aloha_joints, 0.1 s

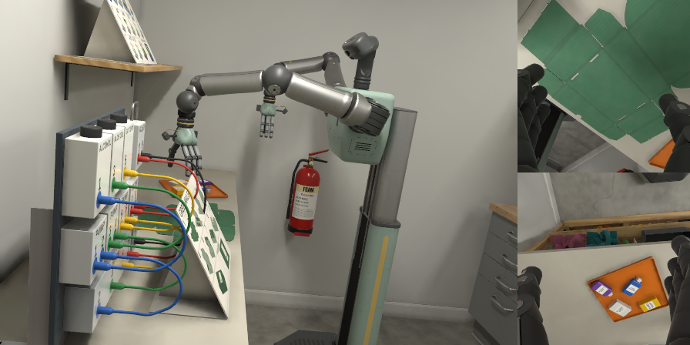R joints 7 125 -9 124 -69 28 34, 360 -470 1161, 0 0 -100, 0 100 0, 126, tips 0 -75 145, 23 74 147, 0 74 147, -23 74 147. L joints 108 5 -136 47 -68 43 -95, 702 176 1082, -1 0 -100, 67 -74 0, 116, tips 0 68 145, 23 -66 147, 0 -66 147, -23 -66 147. Torso joints 828. Base. Camera 579 1816 1451, -9 -97 -21, -99 6 13
[1.886, 0.092, -2.374, 0.818, -1.189, 0.753, -1.664, 0.92, 0.000, 0.068, 0.145, 0.023, -0.066, 0.147, 0.000, -0.066, 0.147, -0.023, -0.066, 0.147, 0.124, 2.175, -0.156, 2.164, -1.201, 0.484, 0.598, 1.00, 0.000, -0.075, 0.145, 0.023, 0.074, 0.147, 0.000, 0.074, 0.147, -0.023, 0.074, 0.147, 0.828, 0.000, 0.000, 0.000]

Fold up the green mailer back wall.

[1.887, 0.093, -2.373, 0.820, -1.189, 0.752, -1.663, 0.92, 0.000, 0.068, 0.145, 0.023, -0.066, 0.146, 0.000, -0.066, 0.146, -0.023, -0.066, 0.146, 0.142, 2.158, -0.177, 2.159, -1.197, 0.482, 0.609, 1.00, 0.000, -0.075, 0.145, 0.023, 0.074, 0.147, 0.000, 0.074, 0.147, -0.023, 0.074, 0.147, 0.828, 0.000, 0.000, 0.000]
